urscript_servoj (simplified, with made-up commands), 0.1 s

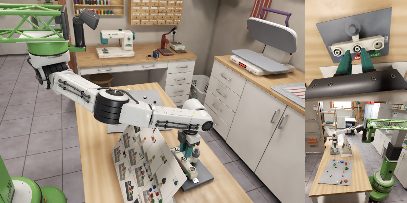R joints 64 95 -109 68 -79 75 -8, 842 -283 96, 0 0 -100, 16 -99 0, 26. Torso joints 463. Base. Camera 466 -865 769, 28 80 -53, 95 -29 7
servoj([1.1200, 1.6514, -1.8976, 1.1877, -1.3721, 1.3027, -0.1363])
rq_move(184)
set_torso([0.463])
set_base([0.000, 0.000, 0.0000])

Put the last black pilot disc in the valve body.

servoj([1.1157, 1.7039, -1.8729, 1.2656, -1.3522, 1.3290, -0.0598])
rq_move(168)
set_base([0.000, 0.000, -0.0001])
